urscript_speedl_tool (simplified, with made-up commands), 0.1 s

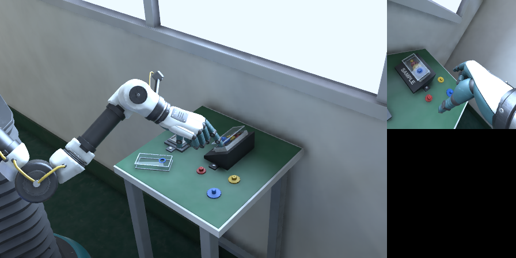R -23 723 925, 24 96 12, 94 -20 -28, 72, tips 15 -12 123, 15 105 124, 6 43 74, -10 40 66, -22 39 60. Base. Camera 1649, -3 59 81, 100 5 0

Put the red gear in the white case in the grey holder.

speedl(in_tool([0.020, -0.053, 0.056, 0.12, -0.21, 0.40]), a=5)
rq_move(64)
set_thumb([0.000, 0.000, 0.000])
set_index([0.000, 0.000, 0.000])
set_middle([0.000, 0.000, 0.000])
set_ring([0.000, 0.000, 0.000])
set_little([0.000, 0.000, 0.000])
set_base([0.000, 0.000, 0.00])
